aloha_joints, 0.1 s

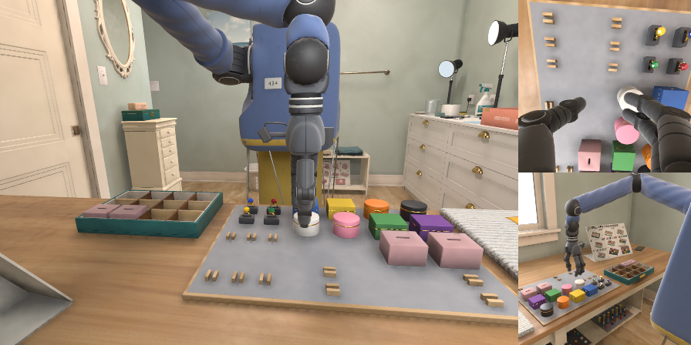R joints 109 12 -113 100 -68 15 -4, 728 66 854, -1 0 -100, -100 -2 1, 62, tips 0 -43 176, 15 42 178, -15 42 178. Torso joints 586. Base. Camera 1246 64 1059, -95 -16 -26, -15 99 -2
[1.900, 0.213, -1.980, 1.743, -1.186, 0.262, -0.074, 0.41, 0.000, -0.043, 0.176, 0.015, 0.042, 0.178, -0.015, 0.042, 0.178, 0.586, 0.000, 0.000, 0.000]

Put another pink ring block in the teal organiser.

[1.889, 0.129, -1.966, 1.668, -1.187, 0.278, -0.058, 0.41, 0.000, -0.043, 0.176, 0.015, 0.042, 0.178, -0.015, 0.042, 0.178, 0.585, 0.000, 0.000, 0.000]
